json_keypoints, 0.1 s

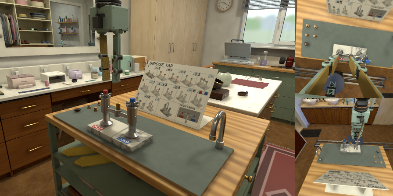R 814 -114 1111, 1 -1 -100, -1 -100 1, 46. Camera 323 -681 1257, 75 59 -30, 63 -78 4
{"arm": {"points": [813.2, -111.8, 1231.4, 814.1, -80.6, 1110.9, 813.5, -146.4, 1111.9]}}

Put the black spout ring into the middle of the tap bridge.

{"arm": {"points": [819.1, -51.5, 1230.8, 819.7, -19.0, 1110.7, 819.2, -84.8, 1110.9]}}
